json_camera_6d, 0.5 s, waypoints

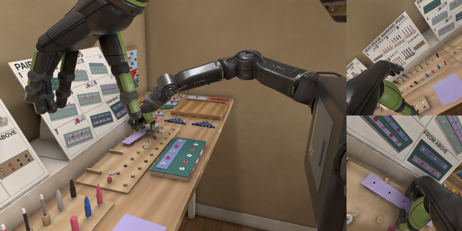R -117 67 1030, 0 94 34, -88 -16 45, 21, tips 16 22 106, 17 72 107, 6 44 75, -10 40 66, -21 39 60. L -104 -13 352, 0 94 34, 94 11 -31, 96, tips 15 12 123, 21 -106 124, 4 -106 125, -13 -107 122, -28 -104 102. Base. Camera 435, 0 -94 -34
{"right": {"position": [-0.117, 0.067, 1.030], "rotation": [-0.479, 0.303, -0.824, -0.878, -0.160, 0.451], "gripper": 0.021, "thumb": [0.016, 0.022, 0.106], "index": [0.017, 0.072, 0.107], "middle": [0.006, 0.044, 0.075], "ring": [-0.010, 0.040, 0.066], "little": [-0.021, 0.039, 0.060]}, "left": {"position": [-0.104, -0.013, 0.352], "rotation": [0.332, -0.325, 0.886, 0.943, 0.110, -0.314], "gripper": 0.096, "thumb": [0.015, 0.012, 0.123], "index": [0.021, -0.106, 0.124], "middle": [0.004, -0.106, 0.125], "ring": [-0.013, -0.107, 0.122], "little": [-0.028, -0.104, 0.102]}, "base": [0.000, 0.000, 0.000]}

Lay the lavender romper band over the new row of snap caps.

{"right": {"position": [-0.118, 0.072, 1.033], "rotation": [-0.478, 0.303, -0.824, -0.878, -0.160, 0.451], "gripper": 0.021, "thumb": [0.016, 0.022, 0.106], "index": [0.017, 0.072, 0.108], "middle": [0.006, 0.044, 0.075], "ring": [-0.010, 0.040, 0.066], "little": [-0.021, 0.039, 0.060]}, "left": {"position": [-0.104, -0.013, 0.352], "rotation": [0.332, -0.326, 0.885, 0.943, 0.110, -0.314], "gripper": 0.096, "thumb": [0.015, 0.012, 0.123], "index": [0.021, -0.106, 0.124], "middle": [0.004, -0.106, 0.125], "ring": [-0.013, -0.107, 0.122], "little": [-0.028, -0.104, 0.102]}, "base": [0.000, 0.000, 0.000]}
